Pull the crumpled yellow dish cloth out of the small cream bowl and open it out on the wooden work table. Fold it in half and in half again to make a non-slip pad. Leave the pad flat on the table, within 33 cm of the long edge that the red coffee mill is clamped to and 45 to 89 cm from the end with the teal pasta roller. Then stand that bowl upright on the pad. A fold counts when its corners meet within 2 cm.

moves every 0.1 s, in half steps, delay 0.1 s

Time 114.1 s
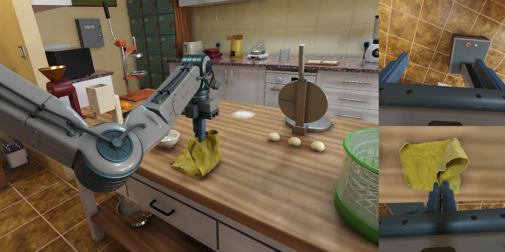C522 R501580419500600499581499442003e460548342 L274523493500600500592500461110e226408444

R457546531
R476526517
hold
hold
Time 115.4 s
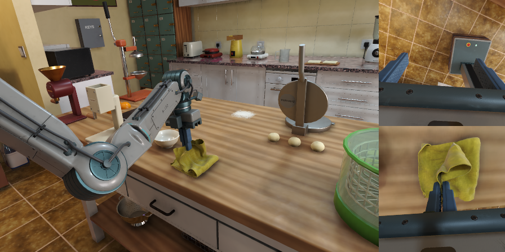C522 R492591426511599492580487442003e448560352 L274522492500600500592500461110e225408444

R482508506465504453500
R484508506465504453500
R484508506467504457500
R486516505481502474500
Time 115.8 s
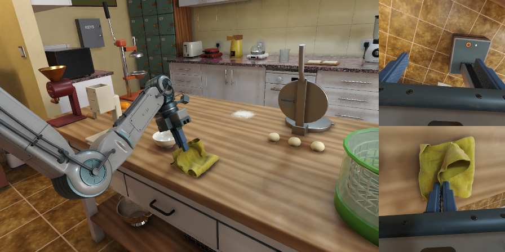C522 R490593428534590474572457446003e435569363 L274523493500600500592500461110e226408444

R486524505497502494500
R490532505511500513500
R492532503516500522500
R496522500514500519500
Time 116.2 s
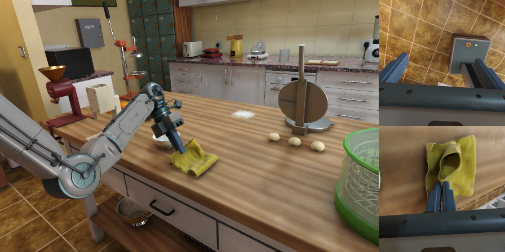C522 R488596429541585468567448448003e428572367 L274523493500600500592500461110e225408444

hold
hold
hold
hold
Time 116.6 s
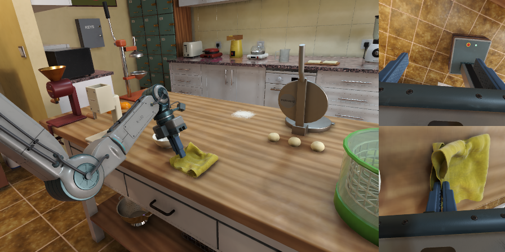C522 R487599429534590473571457445003e431571365 L274522493500600500592500462110e225408444

hold
hold
hold
R502500496
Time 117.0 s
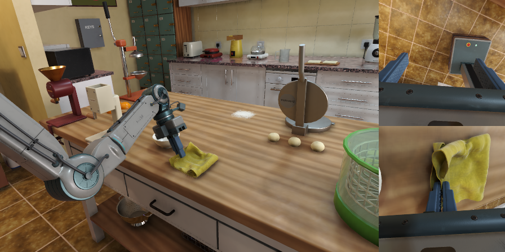C522 R487599429534590473571457445003e431571364 L274523493500600500592500461110e225408444

hold
R502498496
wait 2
R500498498
hold
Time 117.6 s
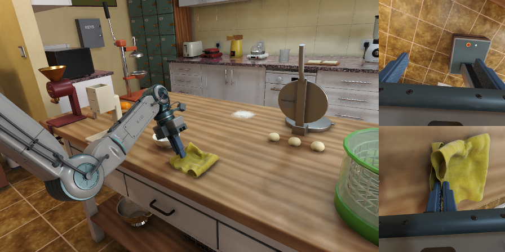C522 R488600429534590473571457445003e431571364 L274523493500600500592500461110e225408444

R500498498500500500519
hold
hold
hold
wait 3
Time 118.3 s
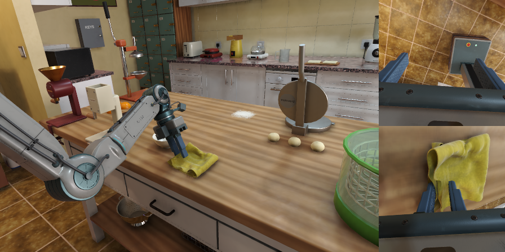C522 R488600429534590473571457445022e431571364 L274523493500600500592500461110e225408444

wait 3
R496498500505500506500
R490500505514500515500
R485502510523500528500
R478502516535500543500
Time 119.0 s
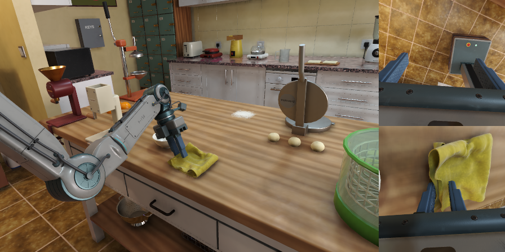C522 R487600430530592477573462443022e432571363 L274523493500600500592500461110e225408444

R478486516537500546500
R481458514535500545500
R498436504526500534500
R527424493516500520500
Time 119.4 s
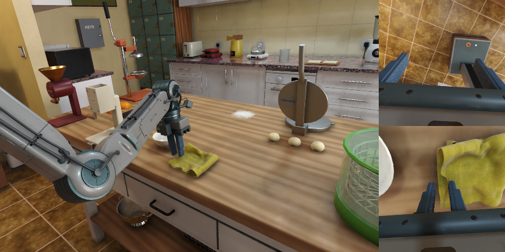C522 R484597432507600495579491439022e441566357 L274523493500600500592500461110e225408444

R551426483509500511500
R568430475
R566442473
R554454476
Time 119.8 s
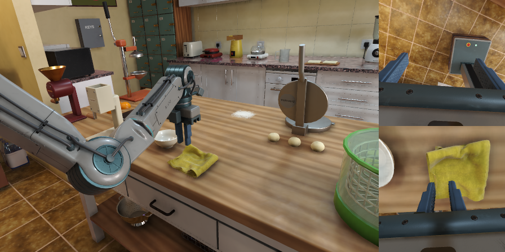C522 R492586430500600500579500439022e451558353 L274523493500600500592500461110e225408444

R536470482
hold
hold
hold
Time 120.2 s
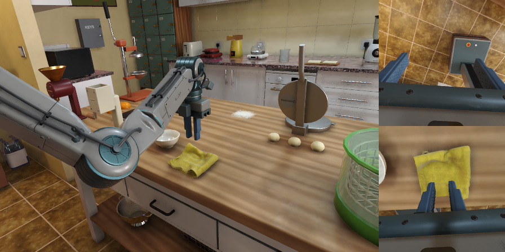C522 R498581428499600500579501439022e456552351 L274522493500600500592500461110e225408444

hold
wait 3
R496496498
R496496500
hold
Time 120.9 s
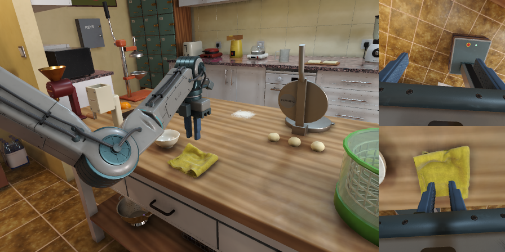C522 R498581428500600500579501439022e457552351 L274523493500600500592500461110e225408444

hold
hold
R488498497
R475498494502504498500
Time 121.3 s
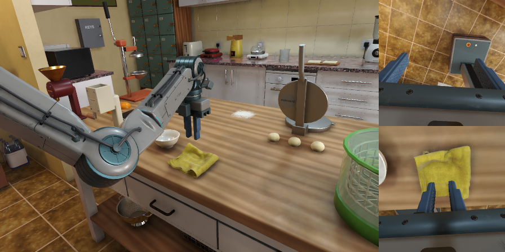C522 R497581428500600500579500439022e456552351 L274523493500600500592500461110e225408444

R457500488502508496500
R440500486504512496500
R428502481504514496500
R426500481504514496500
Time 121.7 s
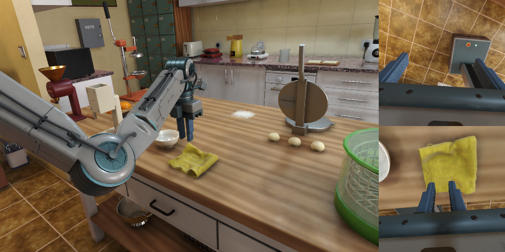C522 R491581426502600501576500435022e455554348 L274523493500600500592500461110e225408444

R438500484504512496500
R453500489
R471500493502504500500
hold
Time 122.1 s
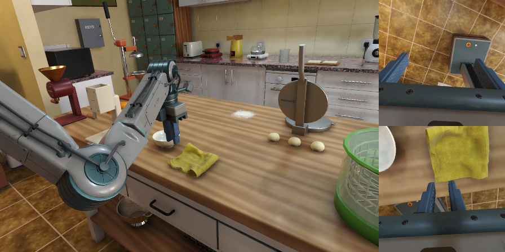C522 R481582424505600503572499431022e452557341 L274523493500600500592500461110e225408444

hold
hold
hold
R502498502500516500540
R504502504500532500540
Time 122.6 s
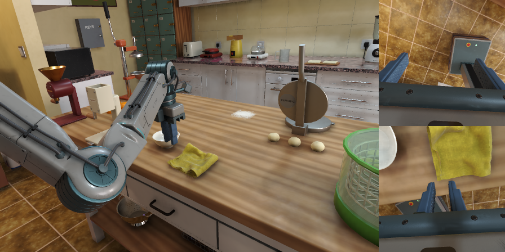C522 R480582424504600503572499430022e452557341 L274523493500600500592500461110e226408444

R507506509500554502540
R509508511500572504540
R512510515500584504540
R514510515500590502500
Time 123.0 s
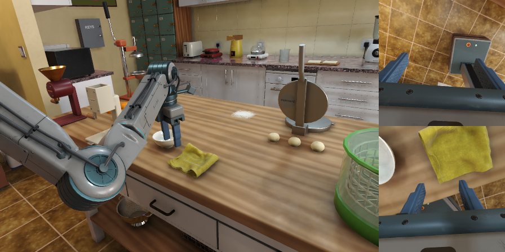C522 R481583425504600502552500415062e451558343 L274523493500600500592500461110e225408444

R514510515500592502500
R512512515500592504500
R514510515500592504500
R512510515500590504500
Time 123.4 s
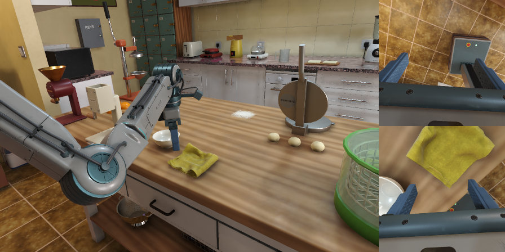C522 R483585428503600500504500400085e450559348 L274523493500600500592500461110e225408444

R511512513500590502500
R509514511500588502500
R509526509500570502500
R507538507500550502500
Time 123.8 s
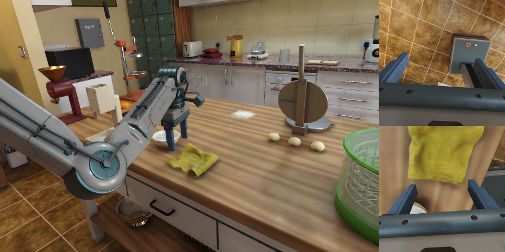C522 R486588431501600499454500411085e449560352 L274523493500600500592500461110e225408444

R505546506
R502544502
R500540500
R498538498
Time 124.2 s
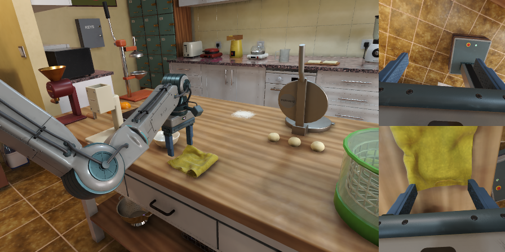C522 R487595432500600499436499423085e447561354 L274523493500600500592500461110e225408444

R498536498
R498532498
R500520498
hold
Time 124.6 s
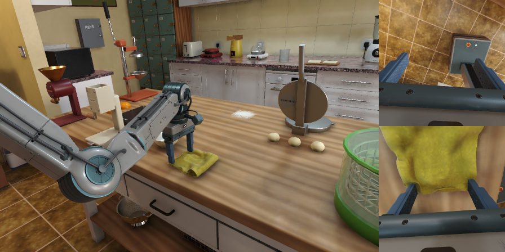C522 R486601432500600499436499423085e445563354 L274523493500600500592500461110e225408444

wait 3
R500500498
R500502498
hold
R498500498
R498490498
R498474498
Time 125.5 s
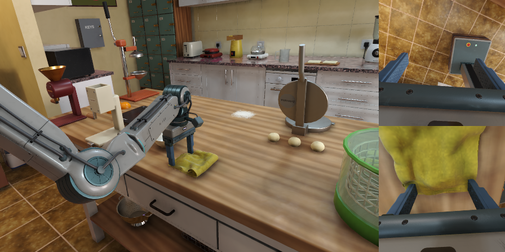C522 R487602432500600500436500423085e445563353 L274523493500600500592500461110e225408444

R498452500502500500500
R496434500504500498500
R488424505507500493500
R483422510511500487500
